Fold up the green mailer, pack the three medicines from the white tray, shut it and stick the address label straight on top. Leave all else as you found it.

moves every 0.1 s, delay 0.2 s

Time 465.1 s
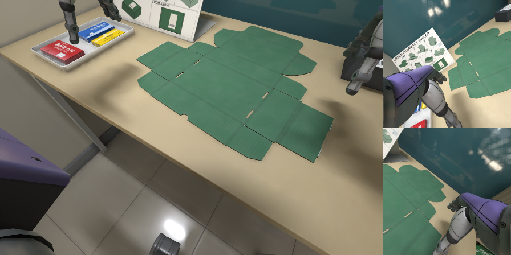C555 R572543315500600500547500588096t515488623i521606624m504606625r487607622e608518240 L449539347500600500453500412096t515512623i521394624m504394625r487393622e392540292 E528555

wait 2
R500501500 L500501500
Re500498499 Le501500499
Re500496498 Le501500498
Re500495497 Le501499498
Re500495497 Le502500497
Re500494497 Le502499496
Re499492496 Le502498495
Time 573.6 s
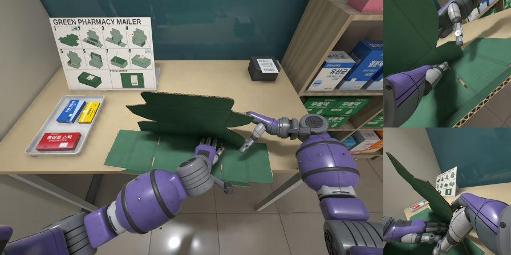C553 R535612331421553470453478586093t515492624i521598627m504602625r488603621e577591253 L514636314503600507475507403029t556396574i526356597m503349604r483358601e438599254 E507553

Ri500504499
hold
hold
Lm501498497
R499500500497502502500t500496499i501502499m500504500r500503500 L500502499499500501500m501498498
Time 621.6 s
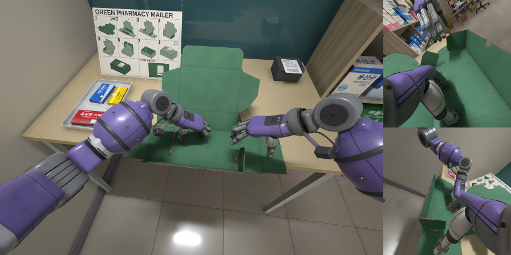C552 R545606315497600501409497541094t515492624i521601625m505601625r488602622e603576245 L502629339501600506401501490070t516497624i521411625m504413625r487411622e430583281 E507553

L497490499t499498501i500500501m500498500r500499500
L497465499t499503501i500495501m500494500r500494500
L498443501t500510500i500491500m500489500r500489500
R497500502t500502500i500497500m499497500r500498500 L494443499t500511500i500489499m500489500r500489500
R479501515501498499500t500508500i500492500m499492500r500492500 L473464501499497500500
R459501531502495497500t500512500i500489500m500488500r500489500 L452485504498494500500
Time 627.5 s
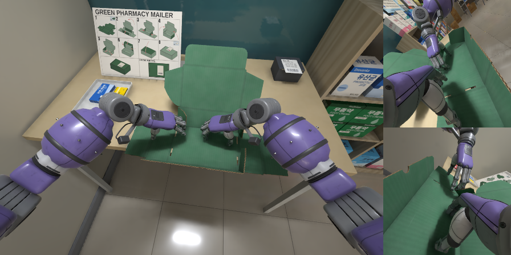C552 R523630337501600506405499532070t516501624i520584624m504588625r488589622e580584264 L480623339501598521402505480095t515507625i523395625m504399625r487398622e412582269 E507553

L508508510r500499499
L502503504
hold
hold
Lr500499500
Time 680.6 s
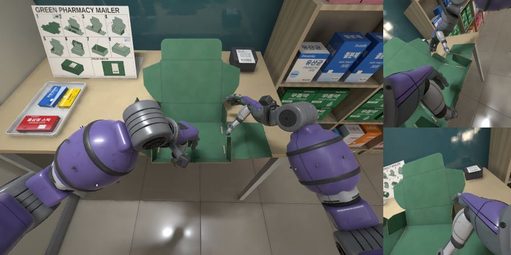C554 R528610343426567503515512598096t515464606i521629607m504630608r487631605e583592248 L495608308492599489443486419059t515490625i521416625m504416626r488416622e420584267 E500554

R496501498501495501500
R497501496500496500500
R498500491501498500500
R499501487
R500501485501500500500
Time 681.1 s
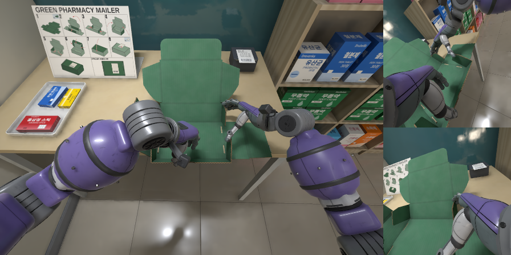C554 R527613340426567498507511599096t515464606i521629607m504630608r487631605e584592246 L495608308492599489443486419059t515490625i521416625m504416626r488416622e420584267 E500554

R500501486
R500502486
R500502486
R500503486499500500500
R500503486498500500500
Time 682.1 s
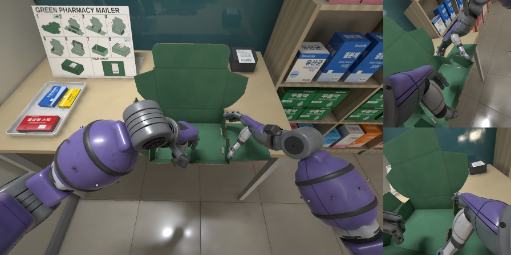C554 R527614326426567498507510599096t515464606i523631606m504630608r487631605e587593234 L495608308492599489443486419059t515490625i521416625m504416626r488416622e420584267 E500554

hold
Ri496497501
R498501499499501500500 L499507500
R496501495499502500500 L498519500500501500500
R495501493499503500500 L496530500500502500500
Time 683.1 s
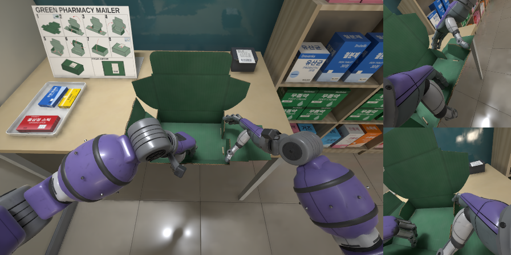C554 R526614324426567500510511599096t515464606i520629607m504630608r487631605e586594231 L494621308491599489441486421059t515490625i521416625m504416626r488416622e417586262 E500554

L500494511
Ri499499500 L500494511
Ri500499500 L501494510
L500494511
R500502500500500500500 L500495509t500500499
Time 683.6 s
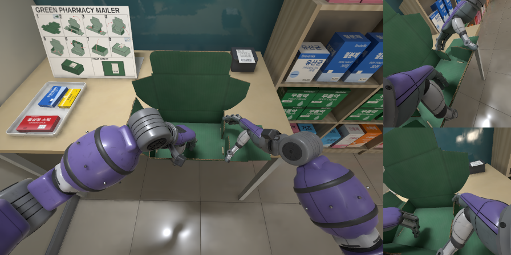C554 R526614324426567500509511599096t515464606i520630607m504630608r487631605e586594231 L493619313492599489441486421060t515491625i521416625m504416626r488416622e418585265 E500554

R500504499503500500500
R500506497506500500500
R500507497507500500500 Lt500499500
R500506498506500500500t500505505i499494505m500495505r500495504
R500503500t500511509i500489509m500489509r500490509
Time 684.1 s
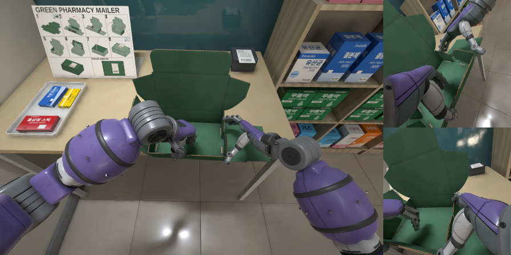C554 R526616324426567504509505599096t515464606i521630607m504630608r487631605e586594229 L493617316492599489441486421060t515491624i521416625m504416626r488416622e419584267 E500554

R500501502t500512509i500487510m500488510r500488510
R500501502t500505505i499486510m500489508r500489508
R500502502t500499499i498499500m500502498r500498501
R499502502t500499498m500504496
R500502503t499502499i497496501m500499499r500501499
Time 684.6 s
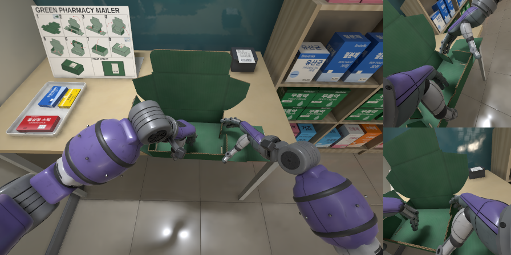C554 R526616324426567507509500600096t516472615i524620616m504618619r487617616e586594227 L493617316492599489441486421060t515490624i521416625m504416626r488416622e419584267 E500554

Rt499507504r500496503
R501502503
R500502503
R500502503 L498491499500501500500
R500502503 L494470496501502499500
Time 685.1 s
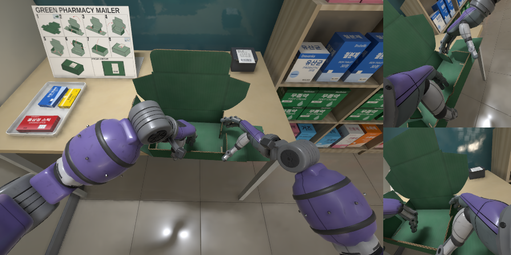C554 R526616325426567507509500600096t516475616i523618616m504617617r487615617e586594228 L493617316492599489441486421060t515490624i521416625m504416626r488416622e419584267 E500554

Rt500502501i498498501m500499501r500499500 L483456497502506497500
Rt500503501i498497501 L466460501504511495500
R500502501t500504502i497496502m500498502r500498501 L452466506505516494500
Rt500505502i497495503m500497502 L447469508506518493500
Rt500506503i497495503m500497502r500498502 L446470509506518492500
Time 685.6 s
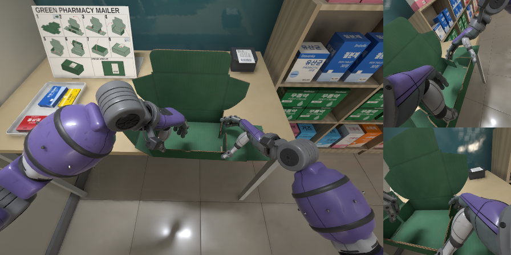C554 R526616326426567507509499600096t515479617i524616617m504616618r487614617e586594228 L484601316495600494432493427060t515490624i521416625m504416626r488416622e411578267 E500554

Rt500508503i497493503m500496502r500498502 L447473510506517492500
Rt500508503i497492504m500496502r500497502 L446482512506518488500
Rt501508502 L445497516507520482500e480486470
Rt500508503i497491504m500496502r500497501 L445509520508520478500
Rt500504501i497492503m500498501r500497501 L446513521509519477500
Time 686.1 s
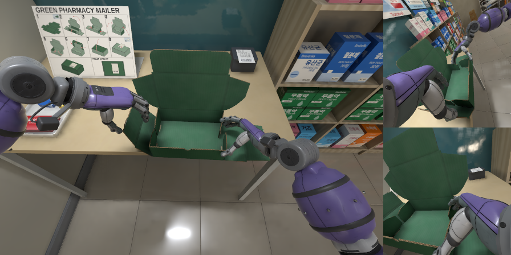C554 R526616327426567508510499600096t515486621i524613620m504611621r487610620e586594229 L456589321513599505412514454060t515490624i521416625m504416626r488416622e387560253 E500554

R499503500t500499500i497494503r500497501 L451512519509519478500
Rt500497499i497495502m500500501r500497501 L470508511506513486500
Rt500497499 L490504504
Rt500497500
Rt501497499i496496501
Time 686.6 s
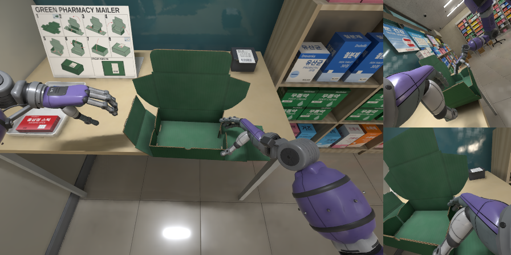C554 R527616327426567508510499600096t514487621i525612621m504609623r488606622e586594228 L435593329547588510414548483060t515490624i521416625m504416626r488416622e390565251 E500554

hold
Rr500499500
Ri496496502
Rt500499500
hold
R499502499499499500500
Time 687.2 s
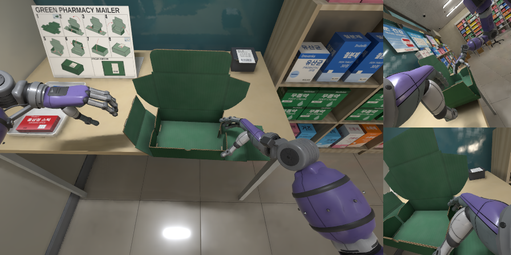C554 R526616327426567508510499600096t515483620i525612620m504609624r488605622e586594229 L436593329546588509413547483060t515490624i521416625m504416626r488416622e390565252 E500554

R499501499500499500500
R499501499501500500500
R500501499501500500500i497496501
hold
hold
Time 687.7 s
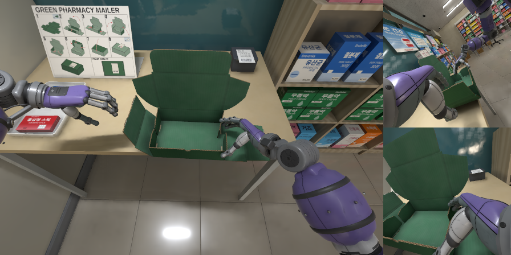C554 R526616326426567509509496599096t515482620i523612621m503609624r488604622e586594228 L436593329546588509413547483060t515490624i521416625m504416626r488416622e390565252 E500554

R499501500
hold
R499501500498500500500m501501500 L500506504500501498500
R500502501497500500500 L500518512501504495500
R500504502496500500500 L501527518501506493500
R500505502496500500500 L502530520501507493500
R500504501496500500500 L506524515501506495500
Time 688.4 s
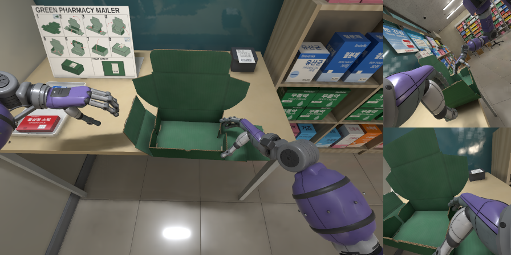C554 R526616327426567509509497600096t515482620i523612621m504609624r488604622e586594228 L436596331549587508414550485060t515490624i521416625m504416626r488416622e393567255 E500554

L512514507
R500504500i496498501 L515505501500501500500
L515501499
L516499500500501499500
L516497502500501497500
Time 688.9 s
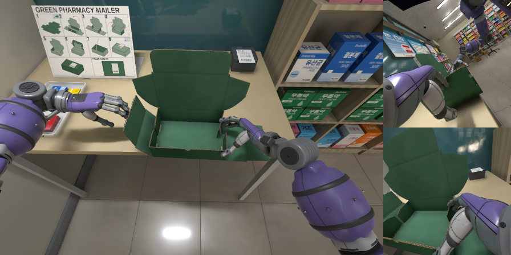C554 R526616327426567508509499600096t515482620i525611621m504610624r488604622e586594229 L440605337556583505418556493060t515490624i521416625m504416626r488416622e402572265 E500554

L512496502500501497500
hold
L501499501
hold
hold
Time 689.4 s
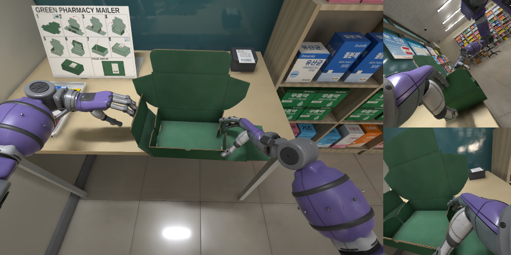C554 R526616327426567508509499600096t515482620i525611621m504610624r488604622e586594229 L446604337558581504419559494060t515490624i521416625m504416626r488416622e404573266 E500554

L510499502500501499500
L519497503500502497500
L525496504500502496500
L524497503500502496500
L523500503500502496500
L524503503500501496500e509504504
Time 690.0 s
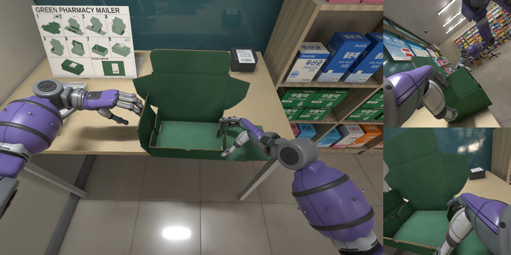C554 R526616327426567508509499600096t515482620i526611621m504610624r488604622e586594229 L453603338561579503421561496060t515490624i521416625m504416626r488416622e407575267 E500554

L524504503500501497500
L523505502500501497500t500501500i501498500m500499499r500498500
L519508502501501496500i501497500
L514511501502501496500m500499500
L511512501502501497500
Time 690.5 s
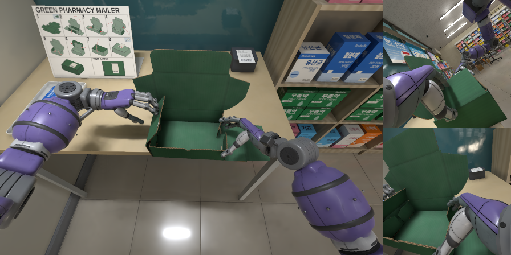C554 R526616327426567508509499600096t515482620i525611621m504610624r488604622e586594229 L464603339566575502425566498059t515490624i521417625m504416626r488416622e413577270 E500554

L510512501501500497500
L507508501501500498500i499499500
hold
L501501501i499501500
Li500501500
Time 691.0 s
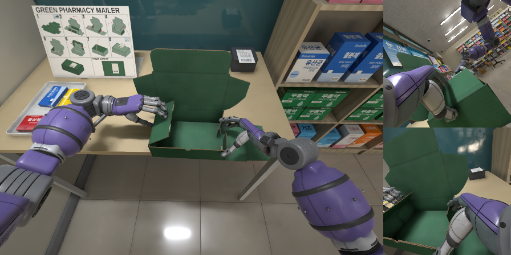C554 R526616327426567508509499600096t515482620i526612621m504610624r488604622e586594229 L471609339571571503429571500062t515491624i521414625m504415625r488414622e418580271 E500554

L501501501500500501500t500499500i500503500m500501500r500502500
L502503501500500506500t500494500r500506500
L503506501501499511500t500491500i500504500m500502500
L504507501502499513500
L505508500502499513500t500493500i500504500m500503500r500502500
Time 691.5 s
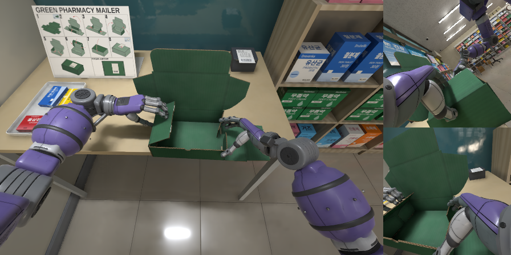C554 R526616327426567508509499600096t515482620i526612621m504610624r488604622e586594229 L471609340567574503426567501059t515489624i521415625m504415625r488418622e417580271 E500554

L505509500503498512500
L504512500504498511500
L503513499505497508500r500501500
L502513499506496505500
L500513499506496502500
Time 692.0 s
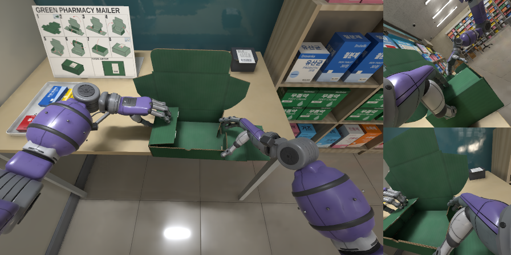C554 R526616327426567508509499600096t515482620i526612621m504610624r488604622e586594229 L472613340549586510413550502053t515485624i521416625m504417625r488420622e414579269 E500554

L499512500506497501500
L500509500t501495500i500505500m500504500r500502500
L500505500
Lt501495500i500506500r500503500
hold
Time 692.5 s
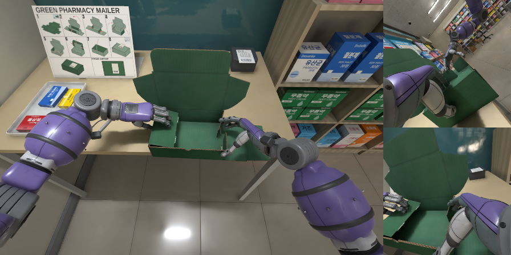C554 R526616327426567508509499600096t515482620i526612621m504610624r488604622e586594229 L471617340546587520412547501051t515483624i521417625m504418625r488422622e412581264 E500554

L501503501500500501500
L502504500502499507500
L503505500503499513500
L503507500503499517500
L503507500502499518500t501494500i500505500m500503500r500502500
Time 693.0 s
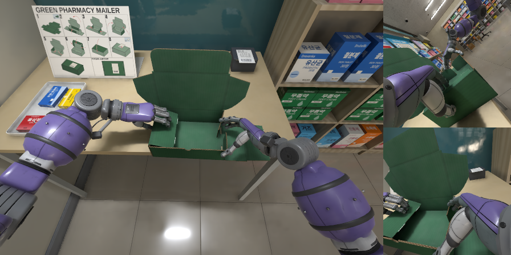C554 R526616327426567508509499600096t515482620i526612621m504610624r488604622e586594229 L471618340540589522409541501047t515482624i521419625m504420625r488424622e412581263 E500554

L502507500503499518500e493491505
Ri497497501 L502507499505499518500t501494499i500504500m500503500r500503500
R499503500t500499499i497499500m500502499r500503498 L501508499505499518500t501494499i500504500m500503500r500503500
R500502500t500497499i497502499m500505498r500509496 L501509499505498517500t501494499i500504500m500503500r500503500
R500500500t499497498i497503497m500506496r500511495 L500511499505497517500t501494499i500504499m500503499
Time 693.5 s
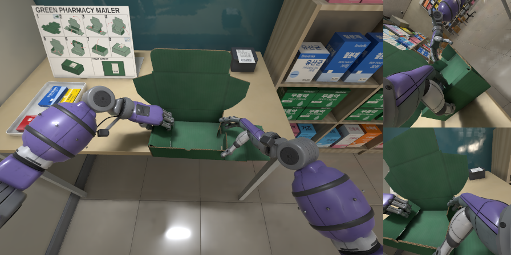C554 R526616327426567508509499600096t515482620i526612621m504610624r488604622e586594229 L471621340511595529401511501039t515478624i521424625m504424625r488427622e408577265 E500554

R500499500t499497499i497503498r500509496 L499512499506495516500t501493499i500505500m500503500r500502500
Rt500498499i496503498 L499511500505495514500t500492499i500505500m500503500r500502500
R500500501t501499500i495503499 L500509500503496511500t500492499i500505500m500503500
Rt501500500i495502499 L500507500502497509500t501491498i500506499m500504499r500503500
Ri495502499 L500505500501498507500t501490498i500506499m500504499r500503500
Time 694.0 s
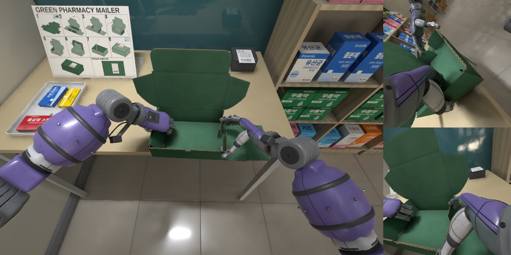C554 R526615327426567507509501600096t514477618i524615619m504616620r488616616e586594229 L470625339485592536401486495028t515472623i521429625m504428625r488430622e409577266 E500554

L499504500t501490498i500506499m500504500r500503500
Lt501490498i500505499m500503500r500502500
Ri496501499 Lt502489497i500506499m500504500r500503500
L500502500t502488496i500507498m500504499r500503500
L499502499502503495500t502487496i500508498m500504499r500503500
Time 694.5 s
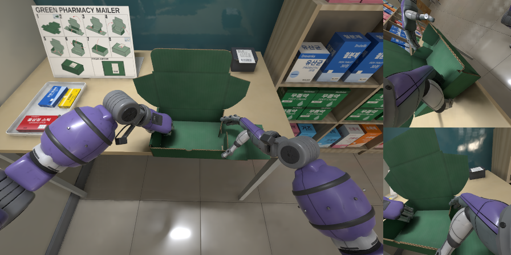C554 R526615327426567507509500600096t515477618i522616618m503617619r487617616e586594230 L469626340474589537403476491016t515466623i521435624m504434624r488435622e411578267 E500554

Ri496500499 L498501499504506489500t502487496i500507498m500504499
L497500499505507487500t502488496i500507498r500502500
Ri496499500m502498501 L497499499506507487500t502488496i500508498m500504499r500502500
L498499499506507486500t502488495i500510497m500505498
Ri495498501 L497499499506507486500t501486495i499511497m500506498r500505498
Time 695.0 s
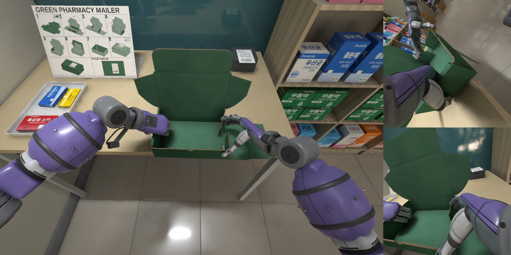C554 R526615327426567507509500600096t515477618i521617617m503617619r487617616e586594230 L469627339490589543401489498006t515460621i521439624m504438624r488438622e407577263 E500554

Rm503498502 L497499500506507487500t501485494i499512496
L496500500506507487500t502484494m500507498
Rm503497501 L497500501506507487500t502483493i499514495m501508497
Ri495498501 L497500500506506488500t502482493i499515495m501508497
L498498500505504492500t502479491m500508496
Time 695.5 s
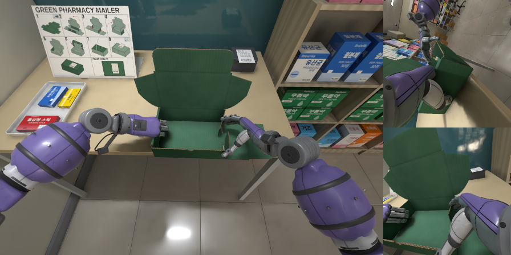C554 R526615327426567507509500600096t515477618i522616618m503617620r487617616e586594230 L468626339516584552401513510004t515459621i521440624m504440624r487439622e402577256 E500554

L499499500503502496500t502477489i500514494
Lt502475488
hold
Rm503499500 Lt502473487i499514494m501508496r500504499
Ri494499499m503500500
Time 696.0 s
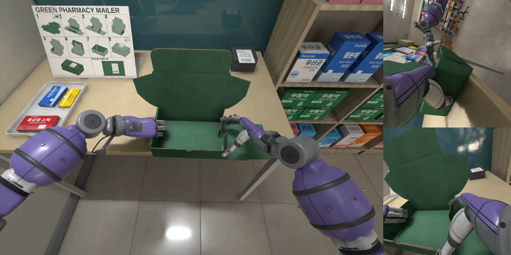C554 R526615327426567507509500600096t515478618i522615619m504615620r487617616e586594230 L468626340525580554403520514004t516461622i521442624m504441624r488440621e403579254 E500554

Ri494500499
Li499515494r501505498
L501499499
L501498499
hold
Rm503501501
Lt501473486i500515493m500509495
Ri493500499m503501500
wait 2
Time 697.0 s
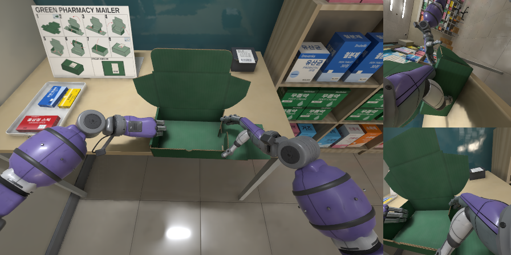C554 R526615327426567507509500600096t515478618i522615618m504615620r487617616e586594229 L468626339524580554403520515004t516461622i520442624m504442624r488441621e403579254 E500554

L502502499506497503500t500478490i500512495m501508496r500504498
Ri492500500 L504504499511493508500t499481492i501510496m501507496
Rm503502500 L505506497514491511500t498483493i501509496r500504499
Rm503501500 L505509498515491511500t498485495i500509497m500507497r501503499
L504513499516493509500t501484493m500505498
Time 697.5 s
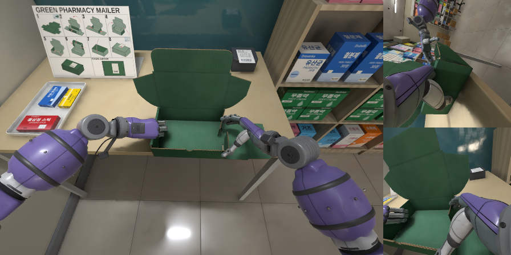C554 R526615327426567507509500600096t515478618i522617618m504617619r487617616e586594230 L468626340515578561401512510004t516460622i521441625m504440624r487440622e402579253 E500554

Ri492497501 L503514499515495505500t501483493i499508497r500503499
Ri492496501m503498501 L501517499511498503500t500483493i499507497
L501521499508500502500i499506497
Ri492495501 L500524499m500502499
Rm504498501 L499526499t499483493
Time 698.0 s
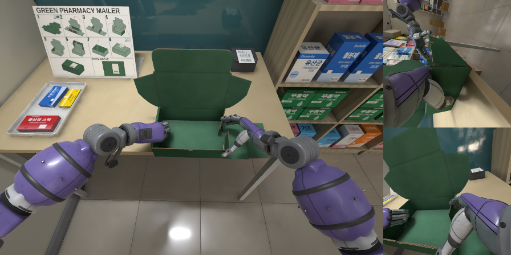C554 R526615327426567507509500600096t515477618i522618618m504618619r488617616e586594230 L469625340501570572400501500005t518463623i521443624m504442624r487442621e403582248 E500554

hold
R499501502500500500500 L499501502500500500500
Ri492496501 Lt500484494
L501501504t501484494i500507498m500504499
Ri492497500
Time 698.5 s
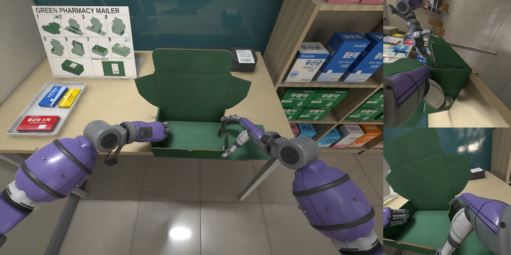C554 R526615327426567508509499600096t515477618i521616618m503615620r488617616e586594229 L469625339499575566400500499005t516462623i521443624m504441624r487441621e404582249 E500554

hold
Rm505501500
hold
L501502501502501500500
L501502502502503501500t500485495i499505498m500502499
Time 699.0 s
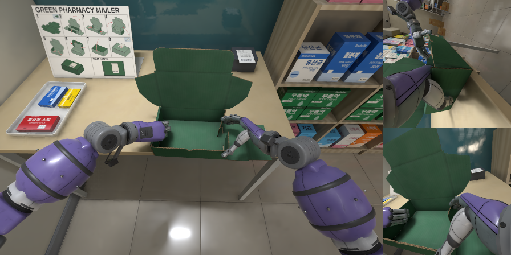C554 R527615327426567508509499600096t515478618i521615618m503615620r488617616e586594229 L470626340500572570400501499005t517463623i521443624m504442624r487441621e404582249 E500554

R500502500m506502500 L501501502t500494498i500502499m500501499r500501500
Ri493498500 Lt500501500i500499500m500499500r500499500
Rm506503499 L500500501501501500500m500499500r500498500
L500500500500501500500t499501500i500498500m500498500r500498500
L500500500499500500500t499501500i500498500m500497500r500497500
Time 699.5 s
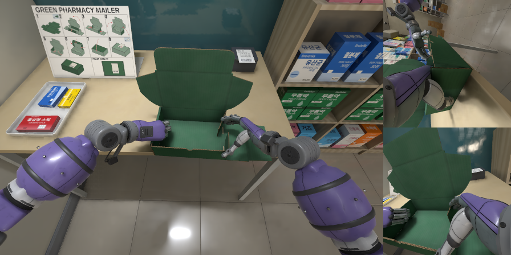C554 R527615327426567508509499600096t515478618i521615618m503615620r488617616e586594229 L470625341501572570400500502008t517465624i521442624m504441624r487441621e404582250 E500554

Rm506503499 L500499500498500499500m500499500r500498500
L500483502490500500500t499508499i500493500m500493500r500492500
L500464503480500501500t499513500i500488501m500491501r500490500
L499451505472500501500t499510500i500488500m500491501
L500449504467499501500t499503501i500494500m500498501r500498500
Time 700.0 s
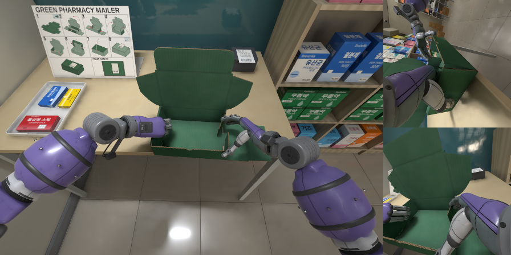C554 R527615327426567507509499600096t515478618i521616618m504616619r488617616e586594229 L470621341502578562400500502021t516470624i521434625m504435624r487434621e403580253 E500554

Ri493498501m506503500 L515464501471496500500t499505500i500493499m500495500r500495500
L533483497478492499500t500510500i500492500m500490500r500490500
Rm506504500 L544498495482489499500t500515500i500488500m500485500r500486500
Rm506503499 L545500495484488499500t500513500i500491501m500487500r500487500
Rt500501500i493497500m506503499 L531500497490492499500
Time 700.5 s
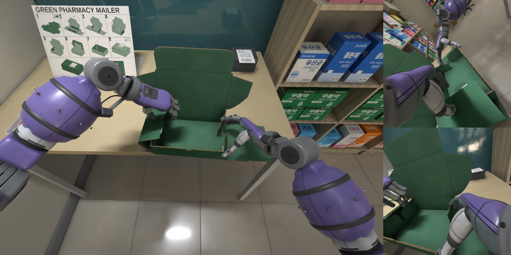C554 R527615327426567507509499600096t515477618i521616619m504616620r488617616e586594229 L476605340500597523400501497043t515481624i521420625m504425625r487424622e410572273 E500554

L514501498495496500500i500499500
R501497499 L502500500499499500500
R502493498t499500500
R503490498m506503499
R504488498i500501500m500499500
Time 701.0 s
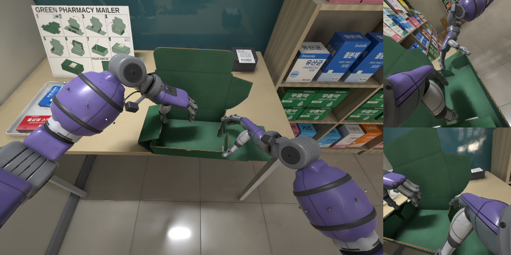C554 R527614327426567507509500600096t515478618i518615618m507618619r488617616e586594229 L489605338499600507401500485067t515494624i521412625m504412625r487411622e419573279 E500554

R507480496i502501500m498498500
R511473493500499500500i503501500m498498500
R518479493504490495500
R523493495510479489500m499500500
R528502497514472486500i501500500e539467513
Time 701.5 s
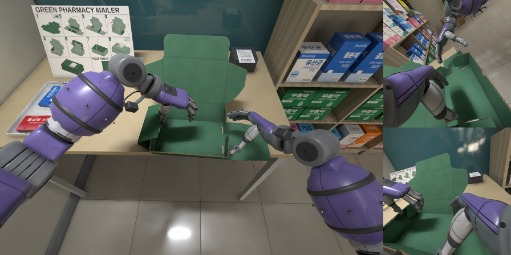C554 R531605324427568506508499600096t515478617i520615619m505617619r488617616e590591229 L489605338499600507401500485067t515494624i521412625m504412625r487411622e419573279 E500554

R529504496514470485500e531470513 L500502501
R528504495514470485500e521476513 L500517504
R527504495514470485500e514482513 L500537508
R527504495515469484500 L500550510
R527505494515470484500 L500551511
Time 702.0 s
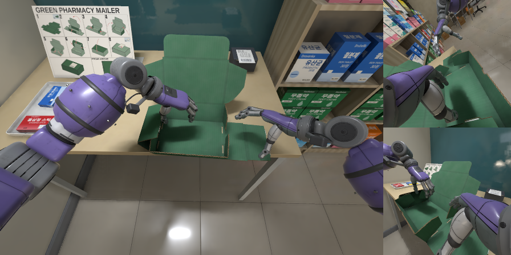C554 R546606322447584493457481588096t515478617i521615619m504617619r488617616e607577235 L489610339499600507401500485067t515494624i521412625m504412625r487411622e420574279 E500554

R527505494514470484500 L501539508
R526505493514470485500 L501526503
R527505493515469484500 L500518500
R527506493514470485500 L500516499
R519504496509480490500 L499516499
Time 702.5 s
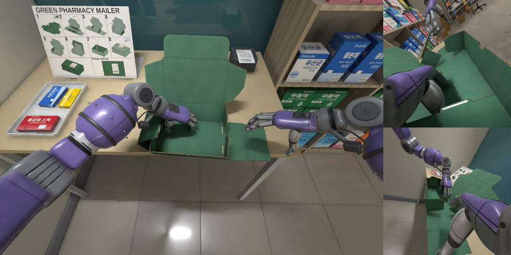C554 R559609319473596495417480552096t515478617i521615619m504617619r488617616e611570241 L489629343499600507401500485067t515494624i521412625m504412625r487411622e426579277 E500554

R508502500504491495500 Lt500499501
Li500497501
Lt500497501
Li499496501
R500500502 Li499495500
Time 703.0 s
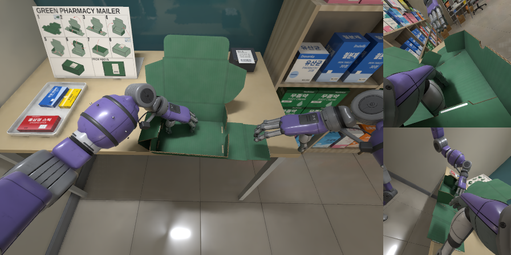C554 R567611318488599503403488523096t515478617i521615619m504617619r488617616e613568243 L490629344500600508401501485068t515496624i521415625m504412625r487411622e427579278 E500554

R500500503 Lt500496500
R500500504 Li499494500
L497516499
Li499494500
Lt501496501i499494500
Li499494500
